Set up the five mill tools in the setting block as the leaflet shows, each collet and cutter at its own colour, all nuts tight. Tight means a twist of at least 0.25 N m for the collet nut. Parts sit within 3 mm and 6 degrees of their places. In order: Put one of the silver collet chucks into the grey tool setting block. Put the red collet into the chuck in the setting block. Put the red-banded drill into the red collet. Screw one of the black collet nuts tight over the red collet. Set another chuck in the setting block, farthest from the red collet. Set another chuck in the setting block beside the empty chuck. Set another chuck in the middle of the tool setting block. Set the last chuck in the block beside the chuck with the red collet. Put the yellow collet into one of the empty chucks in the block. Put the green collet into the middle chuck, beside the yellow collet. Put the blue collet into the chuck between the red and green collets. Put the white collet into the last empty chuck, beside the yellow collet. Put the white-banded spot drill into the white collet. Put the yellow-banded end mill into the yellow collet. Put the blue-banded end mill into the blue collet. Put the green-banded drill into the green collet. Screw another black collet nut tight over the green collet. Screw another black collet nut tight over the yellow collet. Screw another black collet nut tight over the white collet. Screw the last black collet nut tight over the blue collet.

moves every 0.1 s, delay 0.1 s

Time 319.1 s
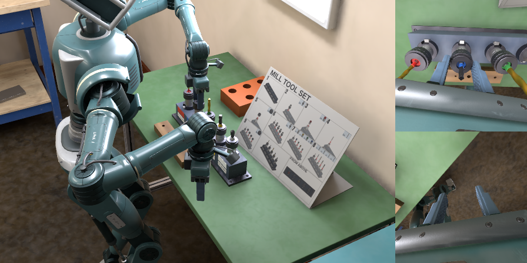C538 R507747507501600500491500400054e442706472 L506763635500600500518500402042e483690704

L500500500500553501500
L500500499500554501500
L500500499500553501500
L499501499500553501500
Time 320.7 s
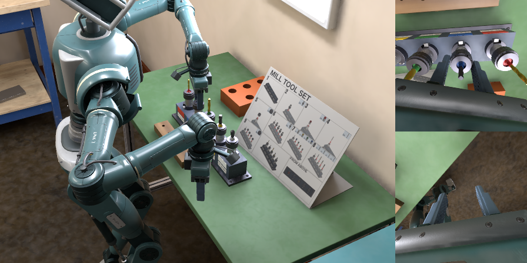C538 R507747507500600500491500400054e442706472 L506763635501600500492500600042e483692705

L498501501501554502500e501499498
L499501501501552501500
L499501501501545501500
L499501501501535501500
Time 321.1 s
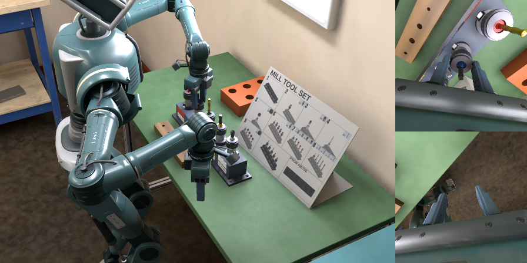C538 R507747507500600500491500400054e442706472 L506763635500600500566500576042e483693705

L499501501500520500500
hold
hold
L499501501501486500510
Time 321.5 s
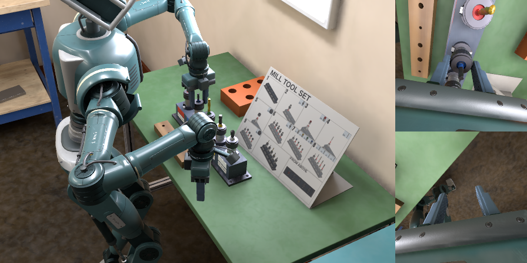C538 R507747507500600500491500400054e442706472 L506763635500600500587500550042e483693705

L499501501501471500509
L499501500500459500500e500497500
L500499500500451499500
L501499500500447499500
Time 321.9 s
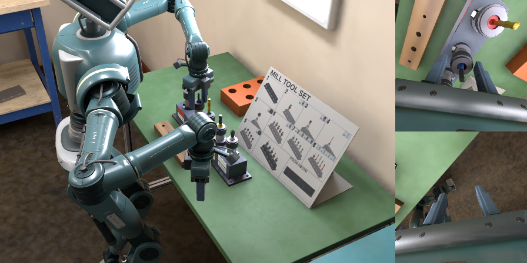C538 R507747507500600500491500400054e442706472 L506764635500600500563500578052e483693705

L500500500500447500500
L500501500500447500500
L500500500500447499500e500496499
L500500500500447499500
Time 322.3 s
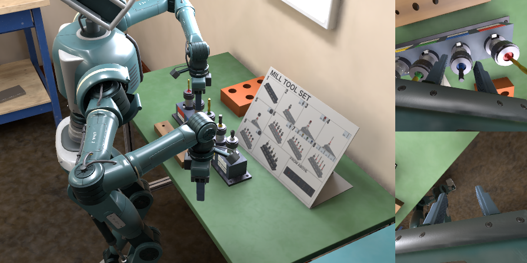C538 R507747507500600500491500400054e442706472 L506764635500600501488499599051e483693705

L500500500500447499500
L500500500500447499500
L500500500499447499500e500499499
L500500500499447499500
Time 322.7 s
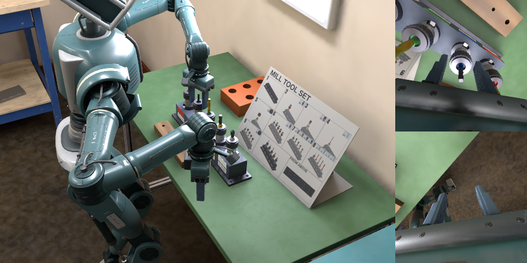C538 R507747507500600500491500400054e442706472 L506763635500600501420500560051e483692705

L500500501500447500500
L500500500500447500500e500498500
L500500500500446499500
L500500500500447499500
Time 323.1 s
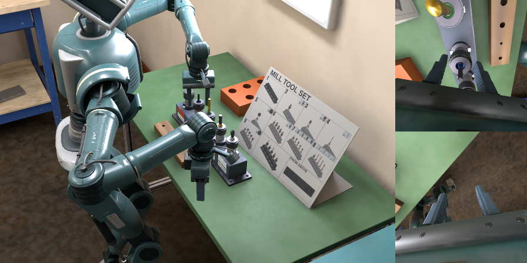C538 R507747507501600500491500400054e442706472 L506764635500600500401500484051e483691705

L500500500500447500500e500496499
L500500500500447500500
L500500500500447499500
L500500500500447499500
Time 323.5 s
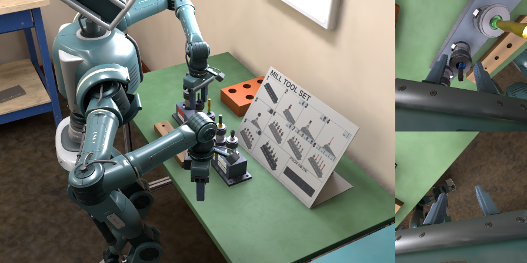C538 R507747507500600500491500400054e442706472 L506763635500600500443500418051e483690704

L500500500500447499500
L500500500500447500500e500497500
L500500500500447500500
L500500500500447499500
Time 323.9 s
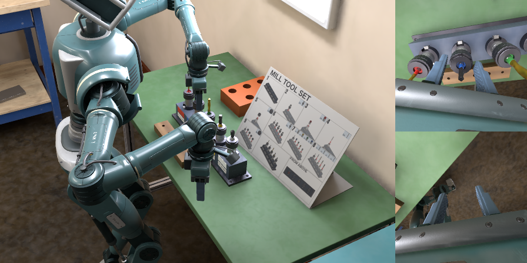C538 R507747507501600500491500400054e442706472 L506763635500600500520500402051e483690704

L500500500500448499500e500497499
L500500500500456500500
L500500500500468500480
L500500500500494500500
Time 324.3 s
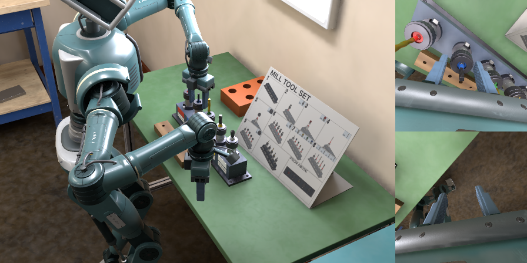C538 R507747507500600500491500400054e442706472 L506763635500600500581500441051e483689704

L500500500500520500500
L499500500500539501500
L499500500500549501500
L499500500500552500500e500498499
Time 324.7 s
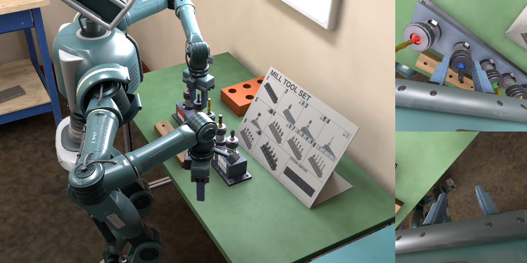C538 R507747507500600500491500400054e442706472 L506764635500600500568500427042e483690704

L499500500500553500500
L500500500500553501500
L500500500500553501500
L499500500500553501500
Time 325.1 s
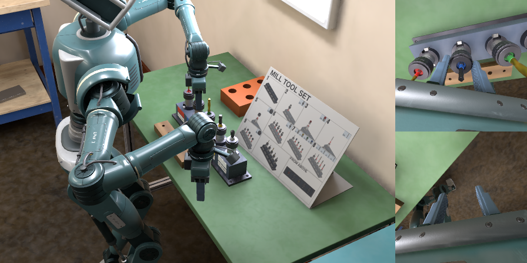C538 R507747507500600500491500400054e442706472 L506764635500600500495500400042e483690704

L499500500500552501500
L499500500500552501500
L499500500500553501500
L499500500500553501500e500499500
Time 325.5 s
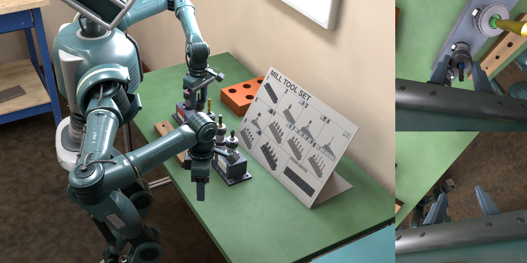C538 R507747507500600500491500400054e442706472 L506764635500600500426500433042e483691705

L499500499500552501500
L499500499500552501500
L499500499500553501500
L499500499500553501500
